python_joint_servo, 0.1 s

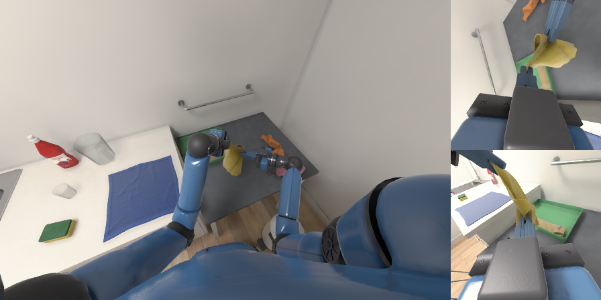R joints 25 0 111 78 -86 -69, 513 -175 1029, 53 83 -17, 84 -54 0, 2. L joints -33 21 124 3 -98 -82, 525 -90 1120, 58 -45 -68, -64 27 -72, 2. Torso joints 693. Base. Head -10 52. Camera 104 -14 1611, 60 -11 -79, -17 -98 0
right.servo_j([0.430, -0.009, 1.930, 1.361, -1.499, -1.204])
right.gripper.move(0.002)
left.servo_j([-0.579, 0.368, 2.170, 0.055, -1.715, -1.440])
left.gripper.move(0.002)
torso.move(0.693)
base.move(0.000, 0.000, 0.000)
head.move(-0.176, 0.909)

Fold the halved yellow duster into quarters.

right.servo_j([0.431, -0.009, 1.931, 1.352, -1.501, -1.203])
right.gripper.move(0.004)
left.servo_j([-0.578, 0.374, 2.173, 0.054, -1.724, -1.444])
left.gripper.move(0.005)
